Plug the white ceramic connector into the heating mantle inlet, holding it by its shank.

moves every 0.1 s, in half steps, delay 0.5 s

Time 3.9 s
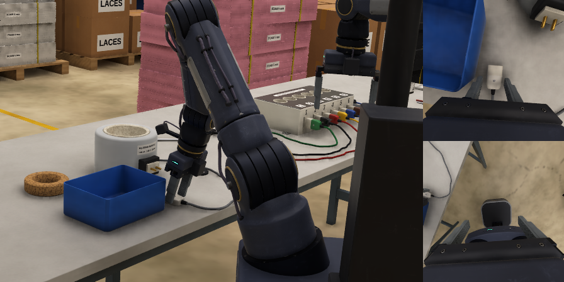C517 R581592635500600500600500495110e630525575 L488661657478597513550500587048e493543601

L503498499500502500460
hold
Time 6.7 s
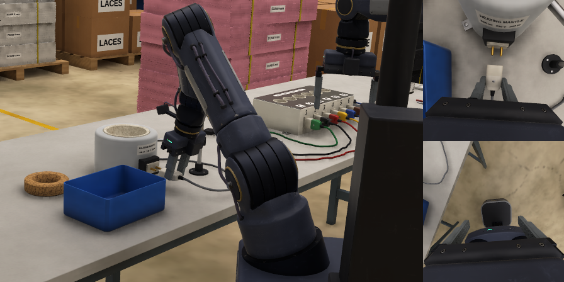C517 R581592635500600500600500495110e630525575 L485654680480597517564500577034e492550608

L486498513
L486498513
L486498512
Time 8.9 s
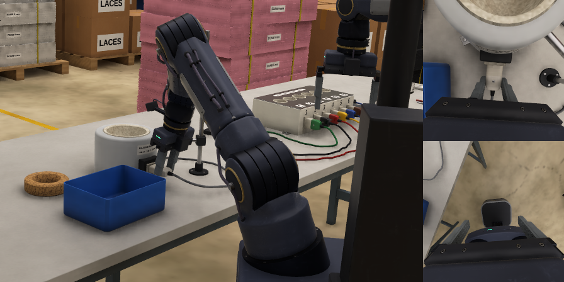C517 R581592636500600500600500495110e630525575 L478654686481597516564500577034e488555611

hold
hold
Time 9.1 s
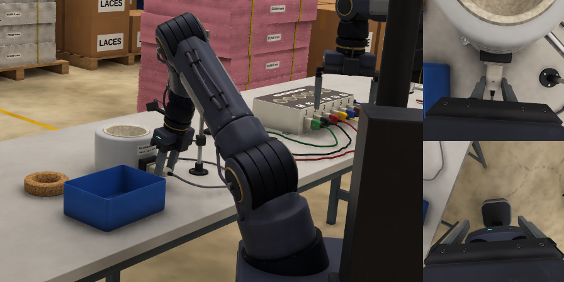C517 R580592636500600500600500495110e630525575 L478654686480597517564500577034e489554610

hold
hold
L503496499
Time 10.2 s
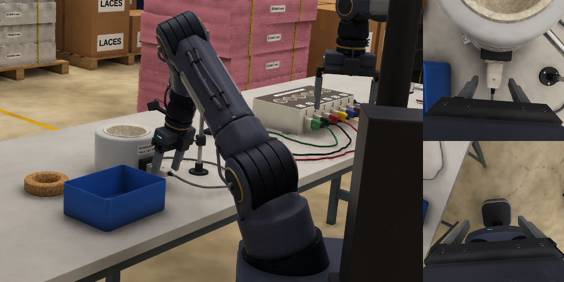C517 R581592635500600500600500495110e630525575 L479652685480597517564500577077e489553609

L536424467500500500505
L528446475
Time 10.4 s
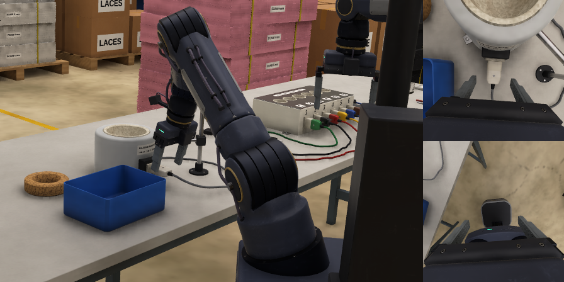C517 R581592635500600500600500495110e630525575 L481645684480597517564500577091e490549606

L518464484
L509484493
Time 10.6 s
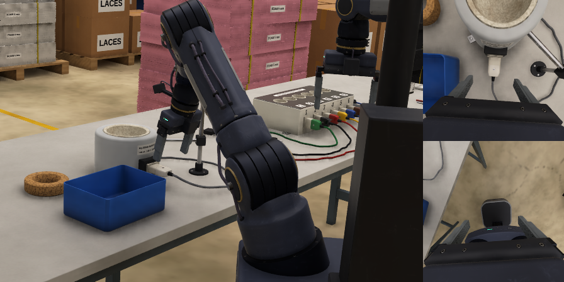C517 R581592635500600500600500495110e630525575 L485636681480597517564500577105e492544601

L503494497
hold
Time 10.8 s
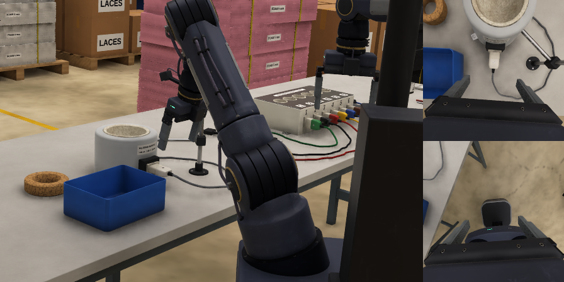C517 R581592635500600500600500495110e630525575 L488629678480597517564499577110e494540596

hold
hold
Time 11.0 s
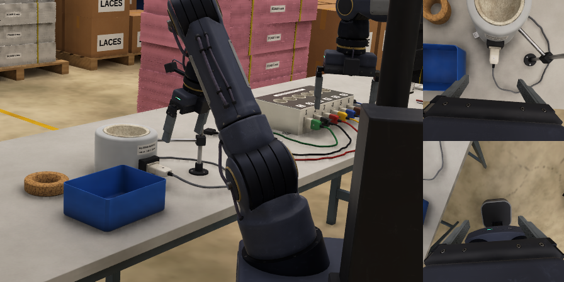C517 R581592635500600500600500495110e630525575 L490625677480597517564499577110e495539595

hold
hold
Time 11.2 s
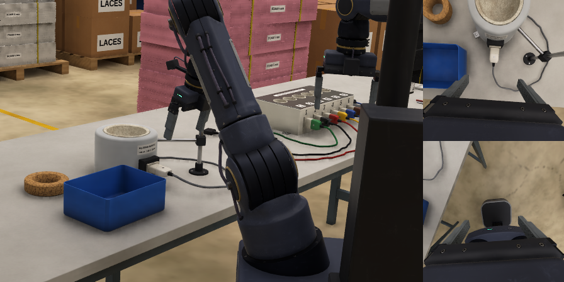C517 R581592635500600500600500495110e630525575 L490624676480597517564500577110e495538594

hold
hold
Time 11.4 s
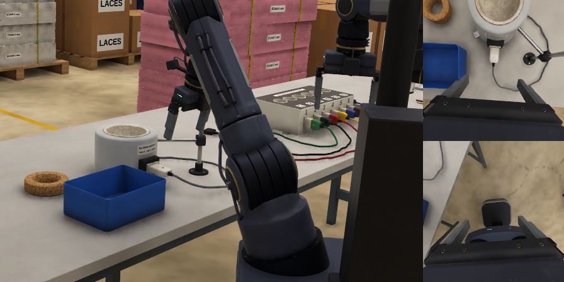C517 R581592635500600500600500495110e630525575 L490624676480597517564500577110e495538594

hold
hold
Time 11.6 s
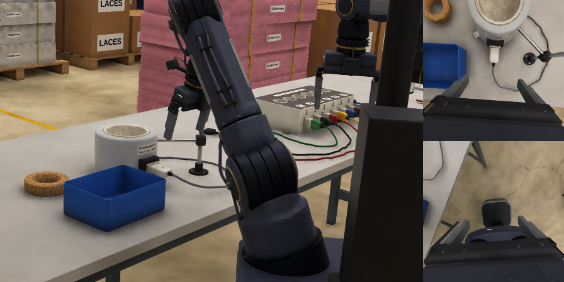C517 R581592635500600500600500495110e630525575 L490624676480597517564500577110e495538594

hold
hold
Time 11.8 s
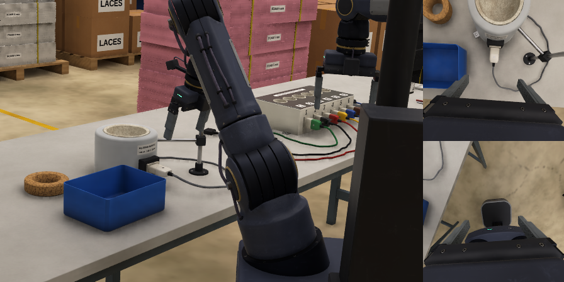C517 R581592635500600500600500495110e630525575 L490624676480597517564500577110e495538594

done
